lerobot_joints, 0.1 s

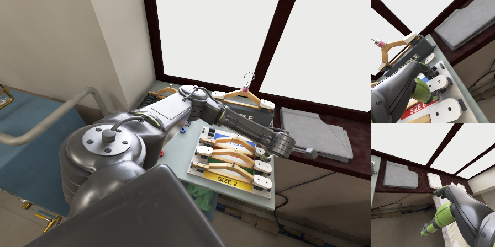R joints 94 27 -64 87 -120 97 -128, 579 -114 399, 0 0 -100, 100 0 0, 96, tips 15 -12 123, 21 106 124, 4 106 125, -13 107 122, -28 104 102. L joints 66 31 -91 88 32 -83 104, 553 177 45, 1 1 -100, -81 -59 -1, 33, tips 16 -24 124, 24 -72 125, 6 -72 125, -10 -43 56, -22 -42 51. Torso joints 470. Base. Head 54 48. Camera 71 64 641, 39 54 -74, 81 -59 0
{"right_j1.pos": 94.0, "right_j2.pos": 27.2, "right_j3.pos": -64.5, "right_j4.pos": 87.3, "right_j5.pos": -119.7, "right_j6.pos": 96.5, "right_j7.pos": -128.2, "right_grip.pos": 100, "right_thumb_x.pos": 14.9, "right_thumb_y.pos": -12.0, "right_thumb_z.pos": 123.1, "right_index_x.pos": 21.1, "right_index_y.pos": 105.6, "right_index_z.pos": 124.2, "right_middle_x.pos": 3.9, "right_middle_y.pos": 106.3, "right_middle_z.pos": 125.3, "right_ring_x.pos": -12.5, "right_ring_y.pos": 106.7, "right_ring_z.pos": 121.6, "right_little_x.pos": -28.2, "right_little_y.pos": 104.4, "right_little_z.pos": 102.2, "left_j1.pos": 66.2, "left_j2.pos": 30.5, "left_j3.pos": -91.4, "left_j4.pos": 88.3, "left_j5.pos": 31.6, "left_j6.pos": -83.2, "left_j7.pos": 103.6, "left_grip.pos": 35, "left_thumb_x.pos": 15.7, "left_thumb_y.pos": -23.6, "left_thumb_z.pos": 124.4, "left_index_x.pos": 24.0, "left_index_y.pos": -72.4, "left_index_z.pos": 125.5, "left_middle_x.pos": 6.5, "left_middle_y.pos": -71.7, "left_middle_z.pos": 125.3, "left_ring_x.pos": -10.4, "left_ring_y.pos": -43.2, "left_ring_z.pos": 56.0, "left_little_x.pos": -22.0, "left_little_y.pos": -41.7, "left_little_z.pos": 51.2, "t1.pos": 469.7, "forward.pos": 0.0, "left.pos": 0.0, "turn_left.pos": 0.0, "pan.pos": 54.1, "tilt.pos": 47.8}

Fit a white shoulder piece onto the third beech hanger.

{"right_j1.pos": 94.0, "right_j2.pos": 27.2, "right_j3.pos": -64.5, "right_j4.pos": 87.3, "right_j5.pos": -119.7, "right_j6.pos": 96.5, "right_j7.pos": -128.2, "right_grip.pos": 100, "right_thumb_x.pos": 14.9, "right_thumb_y.pos": -12.0, "right_thumb_z.pos": 123.1, "right_index_x.pos": 21.1, "right_index_y.pos": 105.6, "right_index_z.pos": 124.3, "right_middle_x.pos": 3.9, "right_middle_y.pos": 106.3, "right_middle_z.pos": 125.3, "right_ring_x.pos": -12.6, "right_ring_y.pos": 106.7, "right_ring_z.pos": 121.6, "right_little_x.pos": -28.2, "right_little_y.pos": 104.3, "right_little_z.pos": 102.2, "left_j1.pos": 66.7, "left_j2.pos": 30.9, "left_j3.pos": -91.0, "left_j4.pos": 89.3, "left_j5.pos": 32.1, "left_j6.pos": -84.1, "left_j7.pos": 103.4, "left_grip.pos": 42, "left_thumb_x.pos": 15.6, "left_thumb_y.pos": -20.1, "left_thumb_z.pos": 124.3, "left_index_x.pos": 24.0, "left_index_y.pos": -76.2, "left_index_z.pos": 125.3, "left_middle_x.pos": 6.5, "left_middle_y.pos": -75.8, "left_middle_z.pos": 125.3, "left_ring_x.pos": -10.2, "left_ring_y.pos": -43.2, "left_ring_z.pos": 55.8, "left_little_x.pos": -21.3, "left_little_y.pos": -40.9, "left_little_z.pos": 51.8, "t1.pos": 469.7, "forward.pos": 0.2, "left.pos": 0.0, "turn_left.pos": 0.0, "pan.pos": 54.1, "tilt.pos": 47.7}
